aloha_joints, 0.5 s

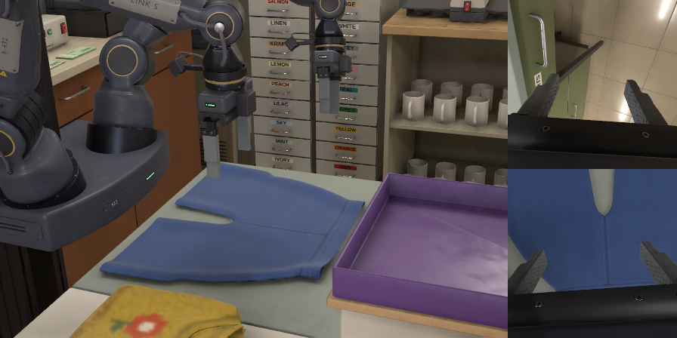R joints -11 26 2 88 -21 71 21, 484 -172 300, 0 0 -100, 0 100 0, 110. L joints 20 28 4 88 0 58 -14, 506 300 229, 11 -34 -93, -4 94 -35, 77. Torso joints 467. Base. Camera 969 -1169 760, -37 84 -40, 92 39 -4
[0.342, 0.490, 0.069, 1.533, 0.000, 1.018, -0.245, 0.70, -0.200, 0.457, 0.027, 1.543, -0.373, 1.245, 0.364, 1.00, 0.467, 0.000, 0.000, 0.000]

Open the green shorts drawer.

[0.598, 0.585, 0.232, 1.666, 0.339, 0.862, -0.549, 0.56, -0.200, 0.457, 0.027, 1.543, -0.373, 1.245, 0.364, 1.00, 0.467, 0.000, 0.000, 0.000]
